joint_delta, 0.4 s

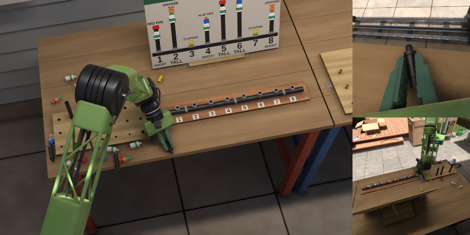R joints -9 56 97 -38 69 -22, 804 -22 2, -39 -64 -66, -85 52 0, 14. Torso joints 641. Base. Camera 64 -457 1736, 44 24 -87, 46 -89 -1

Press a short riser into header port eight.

R500495501502503497486 B500500500
